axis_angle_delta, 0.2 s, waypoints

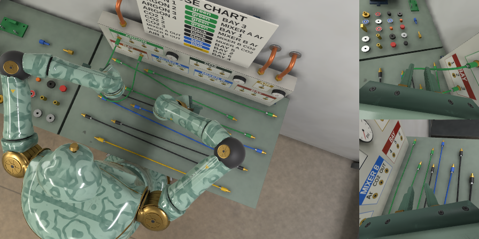R 478 -261 979, 27 -59 -76, -91 -42 0, 28. L 477 174 1028, 25 59 -77, 91 -40 -1, 28. Base. Camera 259 -251 2072, 15 5 -99, 35 -94 0

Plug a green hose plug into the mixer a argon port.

right position: -0.1 -0.3 0.0; rotation: 0.97 -0.26 0.02 0.2
left position: -0.1 -0.3 0.1; rotation: 0.89 -0.39 -0.25 0.3
base: -1.4 -2.7 -0.1
